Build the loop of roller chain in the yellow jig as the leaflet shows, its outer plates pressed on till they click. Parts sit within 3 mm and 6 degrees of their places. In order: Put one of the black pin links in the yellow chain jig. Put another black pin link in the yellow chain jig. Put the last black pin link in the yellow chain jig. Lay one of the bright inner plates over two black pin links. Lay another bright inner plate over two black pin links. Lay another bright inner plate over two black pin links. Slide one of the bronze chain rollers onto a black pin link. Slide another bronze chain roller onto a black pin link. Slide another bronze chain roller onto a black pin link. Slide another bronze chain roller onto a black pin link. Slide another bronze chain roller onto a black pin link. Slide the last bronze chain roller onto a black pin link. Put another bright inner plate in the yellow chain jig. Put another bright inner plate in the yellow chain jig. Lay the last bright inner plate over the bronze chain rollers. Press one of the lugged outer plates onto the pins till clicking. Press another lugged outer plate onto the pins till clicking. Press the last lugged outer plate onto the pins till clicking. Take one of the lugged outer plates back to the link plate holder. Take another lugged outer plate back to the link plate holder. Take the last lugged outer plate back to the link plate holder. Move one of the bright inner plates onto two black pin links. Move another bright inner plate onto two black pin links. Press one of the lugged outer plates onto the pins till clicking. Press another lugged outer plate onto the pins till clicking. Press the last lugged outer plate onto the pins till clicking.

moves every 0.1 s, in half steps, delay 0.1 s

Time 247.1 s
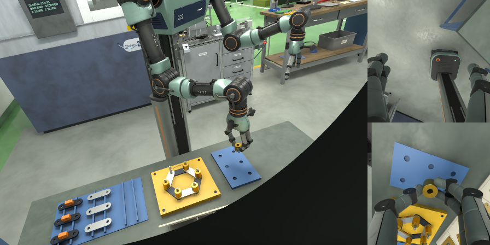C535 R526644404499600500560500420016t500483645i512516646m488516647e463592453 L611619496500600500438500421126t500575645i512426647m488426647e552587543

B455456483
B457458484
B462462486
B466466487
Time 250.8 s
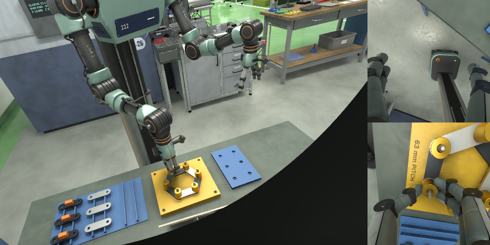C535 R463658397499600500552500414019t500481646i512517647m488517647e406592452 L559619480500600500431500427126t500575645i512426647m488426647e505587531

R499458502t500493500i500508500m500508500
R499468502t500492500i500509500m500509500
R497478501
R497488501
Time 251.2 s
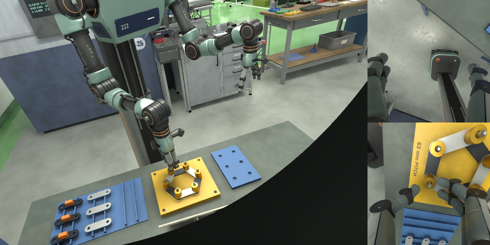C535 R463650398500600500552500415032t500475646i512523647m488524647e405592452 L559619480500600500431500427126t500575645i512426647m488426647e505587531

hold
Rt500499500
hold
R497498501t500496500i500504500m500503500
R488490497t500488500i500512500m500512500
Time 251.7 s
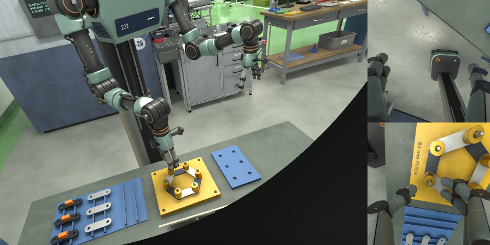C535 R463649397499600500552500414039t500472646i512528647m488528647e405592452 L559619480500600500431500427126t500575645i512426647m488426647e505587531

R473482490500506500500t500480500i500520500m500520500
R448488477500528500500t500475500i500525500m500525500
R428500467501552498500
R419508463501566498500
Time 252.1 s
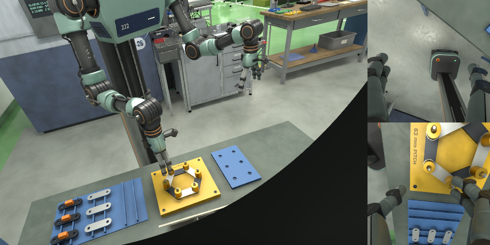C535 R457647395499600500543500410075t500454646i512545647m488545647e399592449 L560619480500600500431500427126t500575645i512426647m488426647e505587531

R414512463500572500500m500504499
R416512461500574500500
R417512462498574499500
R416512464500574500500
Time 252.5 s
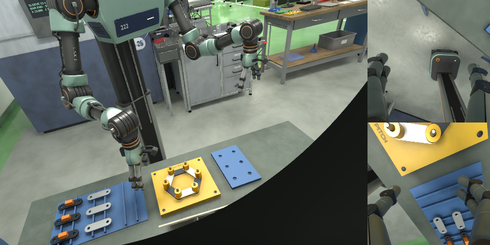C535 R439649386500600500492500400095t500443646i512555647m488555647e381589440 L559619480500600500431500427126t500575645i512426647m488426647e505587531

R418512465500574500500
R419512463500574500500
R417512462500574500500
R417512462498574499500
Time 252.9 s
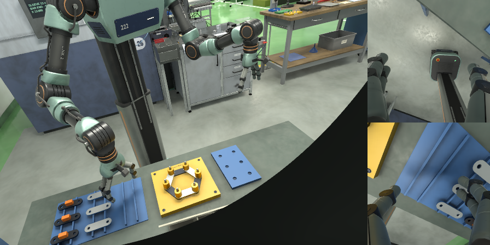C535 R419653376500600501434500425096t500443646i512556647m488555647e365581432 L559619480500600500431500427126t500575645i512426647m488426647e505587531

R418512465497570501500
R427512469499560502500
R440512475500548500500
R458512484500526500500
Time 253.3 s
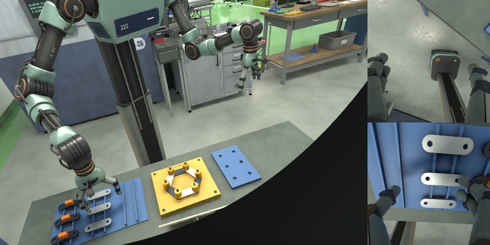C535 R404656369500600500408500461096t500443646i512556647m488555646e355572426 L559619479500600500431500427126t500575645i512426647m488426647e505587531

R475512491
R488506497
hold
hold
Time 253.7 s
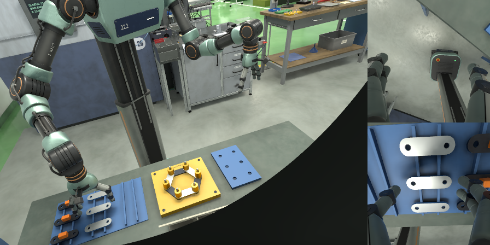C535 R397658366500600500404500472096t500443646i512556647m488555646e353570425 L559619479500600500431500427126t500575645i512426647m488426647e505587531

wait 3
R502498504
hold
R502498504
hold
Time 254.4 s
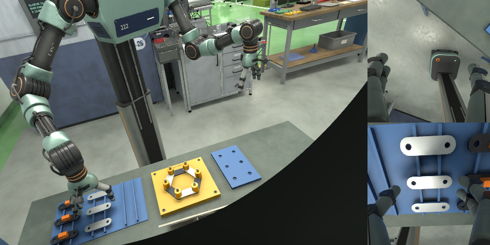C535 R397659366500600500404500472096t500443646i512556647m488555646e353570425 L559619479500600500431500427126t500575645i512426647m488426647e505587531

hold
hold
R501514503500502500500
R501530503
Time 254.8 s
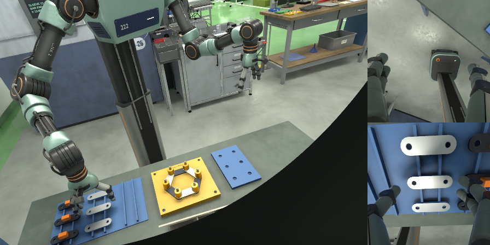C535 R398659366500600500404500472096t500443646i512556647m488555646e353570425 L559619479500600500431500427126t500575645i512426647m488426647e505587531

R501532503
R501526503
R501512503
hold
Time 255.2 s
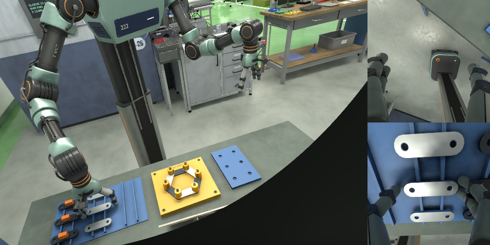C535 R398666366500600500404500472096t500443646i512556647m488555646e358574427 L559619479500600500431500427126t500575645i512426647m488426647e505587531

R498498503
hold
R499498502
hold
Rt500509500i500492500m500491500
Rt500513500i500489500m500488500
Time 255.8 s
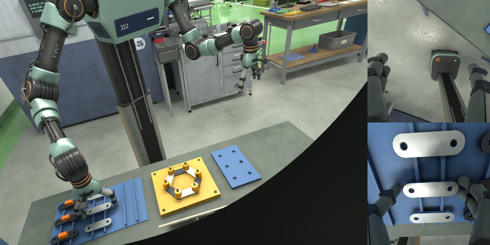C535 R398666367500600500404500472096t500443646i512556647m488555646e358574427 L559619480500600500431500427126t500575645i512426647m488426647e505587531

Ri500489500m500488500
Rt500498500i500501500m500499500
Rt500500501i500498500m500497500
Rt500505500i500495500m500494500
Rt500510500i500492500m500492500
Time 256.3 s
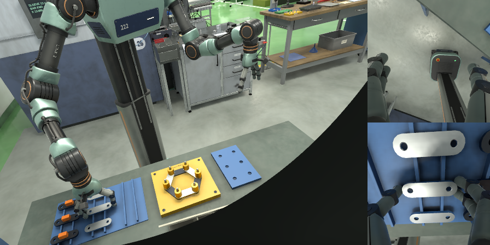C535 R398666367500600500404500472085t500448646i512549647m488549646e358574427 L559619480500600500431500427126t500575645i512426647m488426647e505587531

hold
R499490502t500512499i500490500m500489500
R499478502
R512466508498498499500
R535458516498494499500t500512500
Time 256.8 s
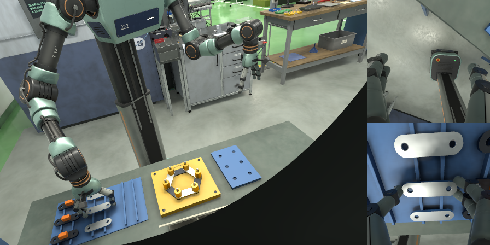C535 R398664366500600500404500472082t500450646i512548647m488548646e357573427 L559619479500600500431500427126t500575645i512426647m488426647e505587531

R563460525500480500500
R592466535500458500500
R608474540500444500500
R613478544500440500500
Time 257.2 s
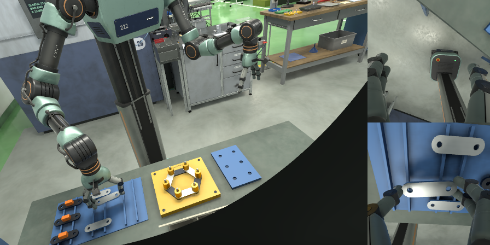C535 R411656371500600500410500456081t500449646i512548647m488547647e360576429 L559619480500600500431500427126t500575645i512426647m488426647e505587531

R613480544500440500500
R613478544500440500500
R611478542500442500500
R603480540500446500500
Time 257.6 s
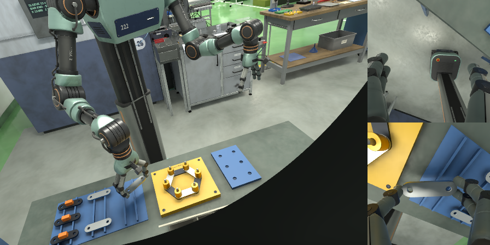C535 R436652380500600500439500421081t500449646i512548647m488547647e379587436 L559619479500600500431500427126t500575645i512426647m488426647e505587531

R589484535500452500500
R574490530500462500500
R555496522500476500500
R538500515
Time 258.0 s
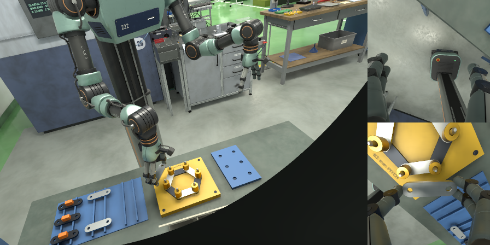C535 R456649388500600500471500404081t500449646i512548647m488547647e399591443 L560619480500600500431500427126t500575645i512426647m488426647e505587531

R516502508
R505502503
hold
R499498502
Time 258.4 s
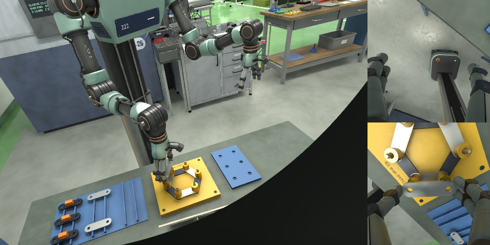C535 R462650390500600500475500403081t500449646i512548647m488547647e404591445 L559619480500600500431500427126t500575645i512426647m488426647e505587531

hold
hold
R499498502500498500500
R496498499
hold
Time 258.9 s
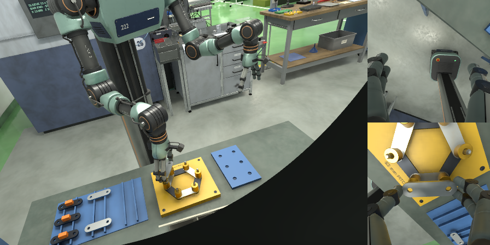C535 R462650390500600500476500403081t500449646i512548647m488547647e404591445 L559619480500600500431500427126t500575645i512426647m488426647e505587531

hold
hold
R498504503
R499510504
R499514504500498500500
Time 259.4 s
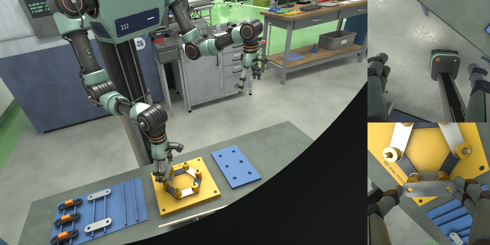C535 R461650389500600500476500403081t500449646i512548647m488547647e404591445 L559619480500600500431500427126t500575645i512426647m488426647e505587531

R499514502
R498514499
R497514501
R499512502
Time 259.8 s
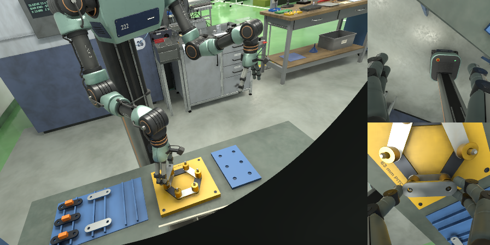C535 R461654390500600500477500403081t500449646i512548647m488547647e404591445 L559619480500600500431500427126t500575645i512426647m488426647e505587531

R499510502
R499506502
R499500502
hold
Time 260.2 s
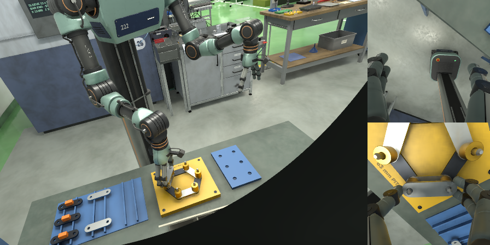C535 R461657390500600500477500403081t500449646i512548647m488547647e405591445 L559619480500600500431500427126t500575645i512426647m488426647e505587531

hold
Rt500509500i500493500m500493500
R499494502t500503500i500498500m500498500
R499478502t500499500i500501500m500501500
R494460498500502500500t500498500i500502500m500502500
R474452485500508500500t500497500i500503500m500503500
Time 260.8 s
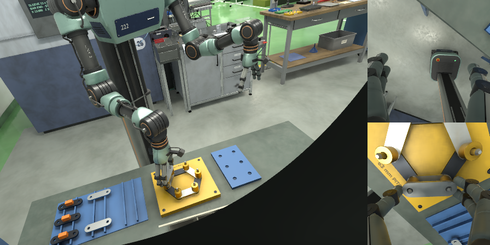C535 R461655390500600500477500403083t500448645i512549647m488548647e404591445 L559619480500600500431500427126t500575645i512426647m488426647e505587531

R449458469500516500500t500496500i500504500m500504500
R421480450500534500500t500495500i500506500m500506500
R402504438501550498500t500497500
R393516434501558498500
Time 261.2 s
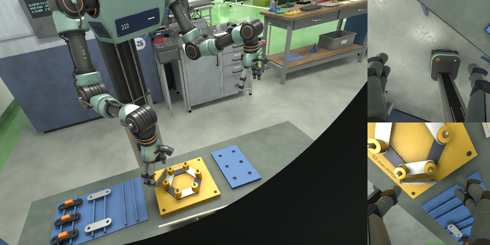C535 R452647383500600499463499407092t500444646i512553647m488552647e394590439 L560619480500600500431500427126t500575645i512426647m488426647e505587531

R396518433500558500500
R396518433500560500500
R399516435500560500500
R399516438499558502500
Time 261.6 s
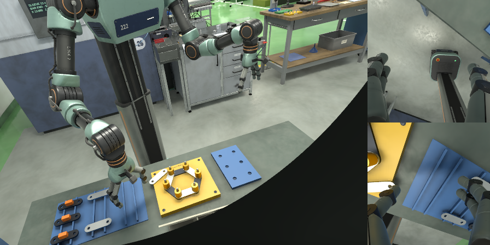C535 R429651368500600500427500432096t500443646i512555647m488555647e376582427 L559619479500600500431500427126t500575645i512426647m488426647e505587531

R408514444499552502500
R419514451498542499500
R439514462498530499500
R459514475499518502500
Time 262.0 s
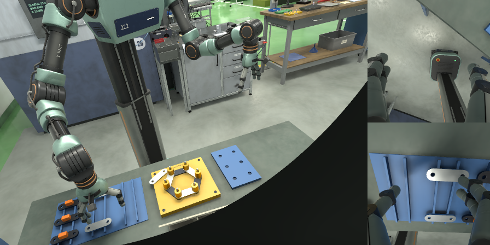C535 R408655355500600500406501465096t500443646i512555647m488555647e367575420 L559619479500600500431500427126t500575645i512426647m488426647e505587531

R477512487
R491508496
hold
hold
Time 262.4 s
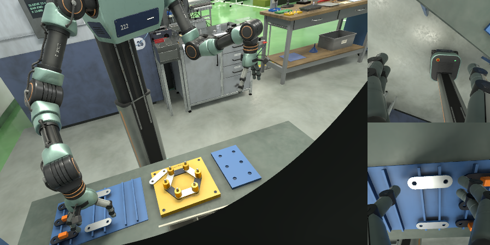C535 R402659351500600500404500473096t500443646i512555647m488555647e368573418 L559619479500600500431500427126t500575645i512426647m488426647e505587531

hold
hold
hold
R499496504
hold
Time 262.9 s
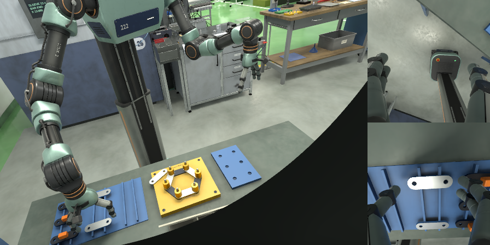C535 R402659351500600500404500473096t500443646i512555647m488555647e368573418 L559619479500600500431500427126t500575645i512426647m488426647e505587531

hold
hold
R501514503
R499530502
R501532503
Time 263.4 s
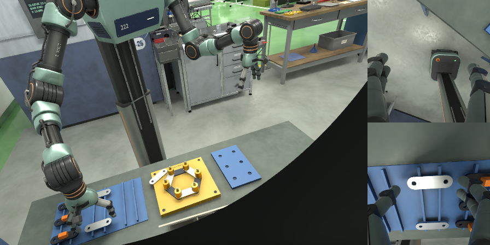C535 R402660351500600500404500473096t500443646i512555647m488555647e368574418 L559619480500600500431500427126t500575645i512426647m488426647e505587531

R501526503
R499514502
hold
hold
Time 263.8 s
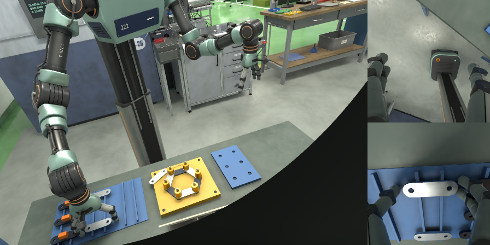C535 R402666351500600500404500473096t500443646i512555647m488555647e373576418 L559619479500600500431500427126t500575645i512426647m488426647e505587531

hold
Rt500510500i500492500m500492500
Rt500514500i500489500m500488500
Ri500489500m500488500
Rt500498500i500501500m500499500
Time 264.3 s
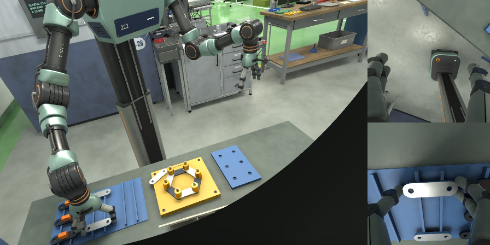C535 R402666351500600500404500473083t500450646i512549647m488549646e373576418 L559619479500600500431500427126t500575645i512426647m488426647e505587531

Rt500503500i500498500m500497500
Rt500508500i500495500m500494500
R499490504t500510500i500493500
R499478504t500513500i500490500m500490500
R513464506
R534458513m500489500
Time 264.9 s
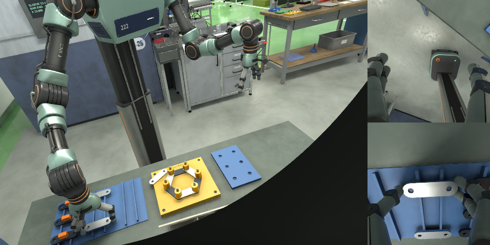C535 R402664351500600500404500473082t500450646i512549647m488549646e371575418 L559619479500600500431500427126t500575645i512426647m488426647e505587531

R565458521
R595466530m500490500
R612472534
R617476537
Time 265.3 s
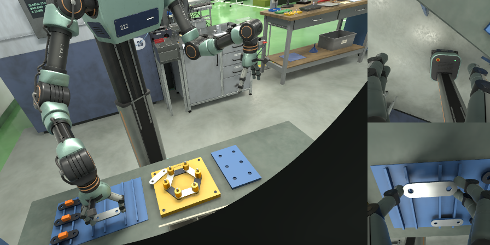C535 R412657354500600500404500473082t500450646i512549647m488548647e374577420 L559619479500600500431500427126t500575645i512426647m488426647e505587531

R615476536
R613476536
R611478535501500498500
R615478536
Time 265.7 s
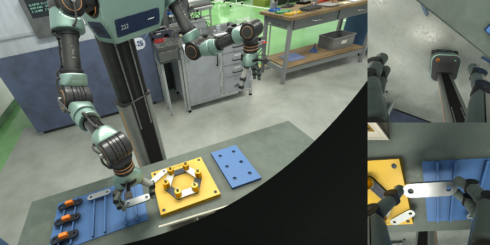C535 R441652362500600500404499473082t500450646i512548647m488548647e391583424 L560619479500600500431500427126t500575645i512426647m488426647e505587531

R609478534
R605478534
R594486531
R577496525
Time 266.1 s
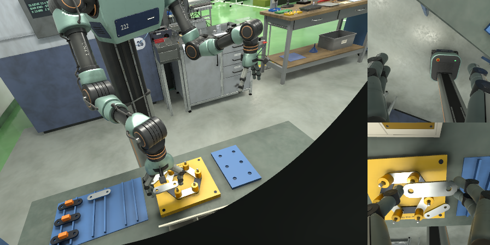C535 R462648368500600500404500473082t500450646i512548647m488548647e411584428 L559619480500600500431500427126t500575645i512426647m488426647e505587531

R553506518
R527514510
R511514505
R501506503
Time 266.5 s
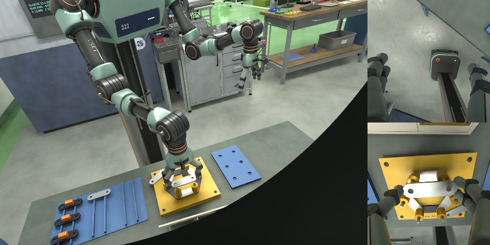C535 R478648373500600500404500473082t500450646i512548647m488548647e422582430 L560619480500600500431500427126t500575645i512426647m488426647e505587532

hold
hold
hold
hold
R497498501
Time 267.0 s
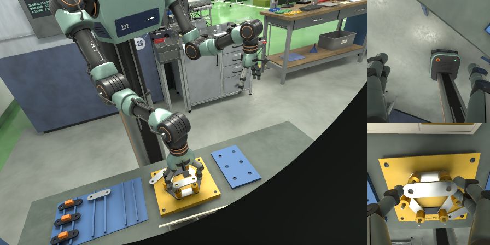C535 R479650373500600500404500473082t500450646i512548647m488548647e423581430 L559619480500600500431500427126t500575645i512426647m488426647e505587532

R496498499
hold
hold
hold
R500504500
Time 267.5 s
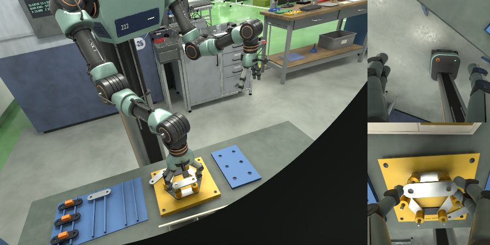C535 R478650373500600500404500473082t500450646i512548647m488548647e423581430 L559619480500600500431500427126t500575645i512426647m488426647e505587532

R502510501499502502500
R501512503
R501512503
R499512502
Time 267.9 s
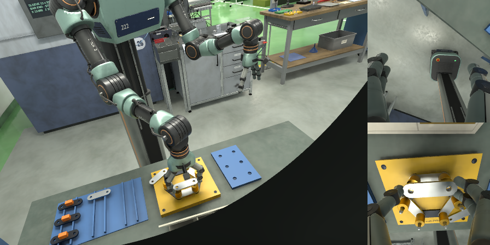C535 R479653373499600500404499474082t500450646i512548647m488548647e424581429 L559619480500600500431500427126t500575645i512426647m488426647e505587532

R499512502
R499512502
R499510502
R499506502
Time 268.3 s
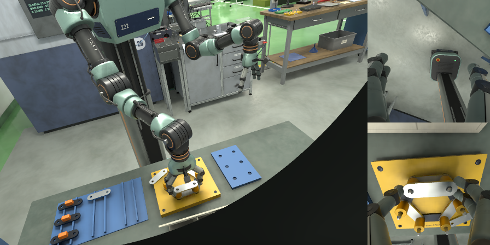C535 R479656373499600500404499474081t500450646i512548647m488548647e424580429 L559619480500600500431500427126t500575645i512426647m488426647e505587532

hold
hold
R499498502t500509500i500493500m500492500
R499494502t500503500i500498500m500497500
R499478502t500499500i500501500m500501500
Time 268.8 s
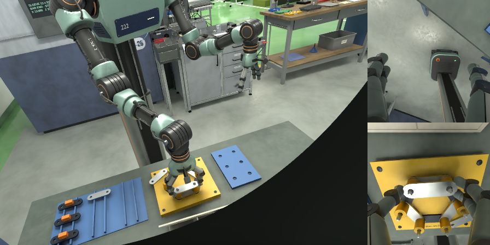C535 R479656373500600500404500474081t500451646i512549647m488549647e425580429 L559619480500600500431500427126t500575645i512426647m488426647e505587531

R493460503t500498500i500502500m500502500
R465450506t500497500i500503500m500503500
R434452509t500496500i500504500m500504500
R401476511t500495500i500505500m500505500
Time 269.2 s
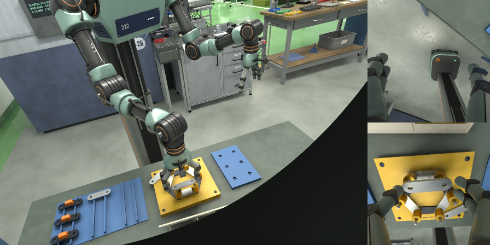C535 R474648373500600500404500474087t500448646i512551647m488551647e420583431 L560619480500600500431500427126t500575645i512426647m488426647e505587531

R379498513
R369510514
R367512515
R370512515
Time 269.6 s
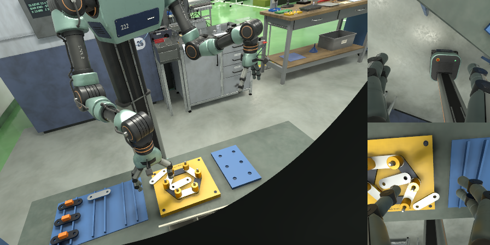C535 R449648376500600499404500474095t500444646i512555647m488555647e397588434 L559619480500600500431500427126t500575645i512426647m488426647e505587532

R373510514500498500500
R373510514
R372510516
R375510515
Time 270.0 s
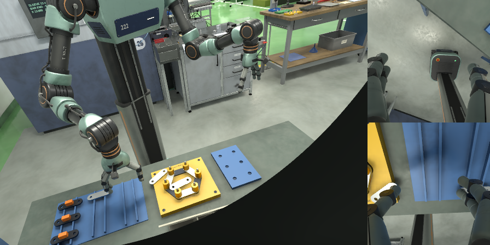C535 R424650379500600499404500473095t500443646i512555647m488555647e366582433 L559619480500600500431500427126t500575645i512426647m488426647e505587531

R386512513
R407516510
R428520510
R457524507
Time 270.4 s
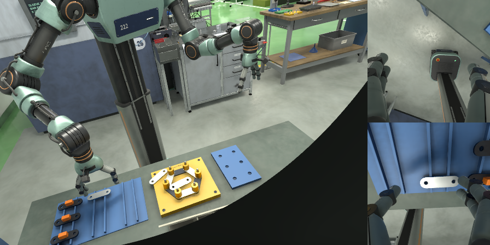C535 R397654381500600499404500473095t500443646i512555647m488555647e344564430 L559619480500600500431500427126t500575645i512426647m488426647e505587531

R478524504
R492514504
hold
hold
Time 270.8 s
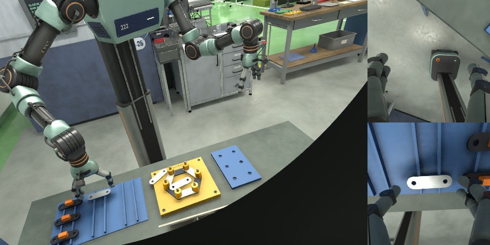C535 R393658382500600500404500473095t500443646i512555647m488555647e342563431 L559619480500600500431500427126t500575645i512426647m488426647e505587531

hold
hold
R501498503
hold
R501498503
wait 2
R501514503
R501530503501498498500
